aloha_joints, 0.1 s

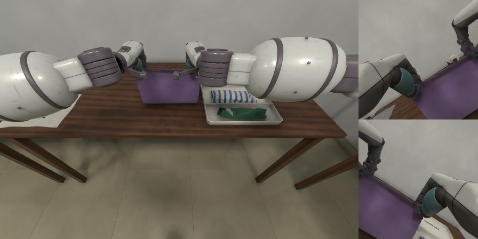R joints 120 44 -93 123 16 -73 88, 786 -44 1025, 56 7 -82, 82 8 57, 0, tips 19 45 153, 25 62 154, 6 58 153. L joints 106 57 -76 126 16 -65 75, 784 156 1027, 57 -6 -82, -82 8 -57, 0, tips 21 -48 153, 29 -63 155, 6 -58 153. Torso joints 374. Base. Head 0 49. Camera 233 0 1321, 66 0 -75, 0 -100 0
[1.849, 0.992, -1.330, 2.197, 0.283, -1.141, 1.310, 0.00, 0.021, -0.048, 0.153, 0.029, -0.063, 0.155, 0.006, -0.058, 0.153, 2.095, 0.767, -1.619, 2.151, 0.271, -1.274, 1.530, 0.00, 0.019, 0.045, 0.153, 0.025, 0.062, 0.154, 0.006, 0.058, 0.153, 0.374, 0.000, 0.000, 0.000, 0.003, 0.849]

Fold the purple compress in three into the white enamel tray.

[1.896, 0.964, -1.316, 2.136, 0.365, -1.132, 1.255, 0.00, 0.024, -0.068, 0.145, 0.029, -0.046, 0.148, 0.006, -0.053, 0.151, 2.141, 0.753, -1.613, 2.093, 0.337, -1.237, 1.495, 0.00, 0.024, 0.068, 0.145, 0.028, 0.045, 0.147, 0.007, 0.053, 0.151, 0.373, 0.000, 0.000, 0.000, 0.004, 0.848]
